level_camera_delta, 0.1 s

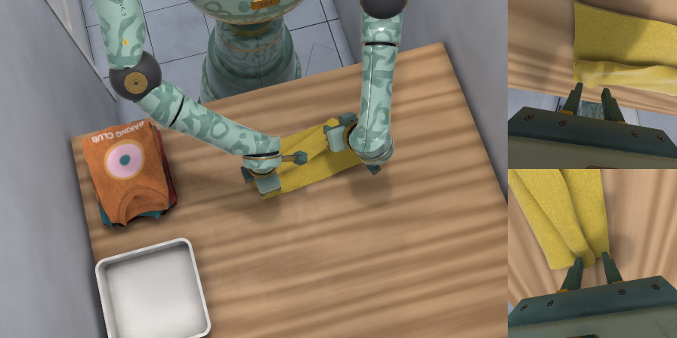R 6 1259 298, 1 100 -5, 36 -5 -93, 35. L 183 1246 426, -23 86 46, -93 -6 -35, 35. Base. Camera 1302, -1 97 25, 100 1 0

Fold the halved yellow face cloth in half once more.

R500500500500500500500 L500499500500500500500 B500500500
